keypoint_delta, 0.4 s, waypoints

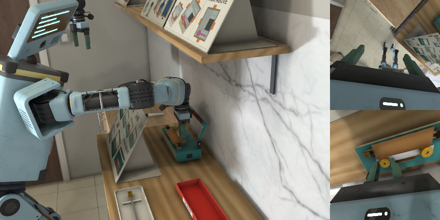R 41 699 1424, -1 100 0, -21 -1 98, 31. L -444 343 1774, 0 100 0, 67 0 -75, 110. Base. Camera 799, -2 38 93, 100 5 0

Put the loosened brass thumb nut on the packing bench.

R500505500488500529511500470 L500499500 B500500500
